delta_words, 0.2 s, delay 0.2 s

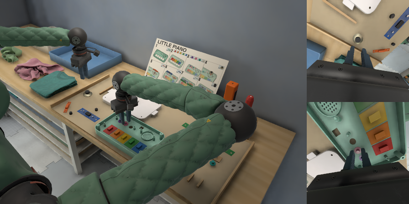R -118 758 889, 0 100 0, -80 0 -59, 20. L -350 674 1144, 0 100 0, -35 0 -94, 22. Camera 802, 1 59 81, 100 -1 0

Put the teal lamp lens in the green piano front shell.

R right 37 up 45 near 24 cw 2 L right 0
